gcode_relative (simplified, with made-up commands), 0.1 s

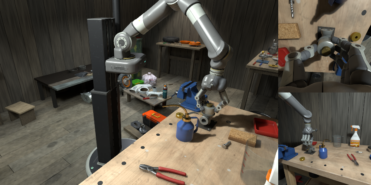R 602 -237 105, 0 0 -100, -94 35 0, 52, tips 0 -34 174, 30 27 176, 0 41 178, -30 28 176. Camera 501 -1148 558, -26 87 -41, 96 29 1

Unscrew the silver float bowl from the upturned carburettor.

G91 G1 X-0.3 Y0.7 Z0.2 A0.0 B0.1 C11.9 S36.6
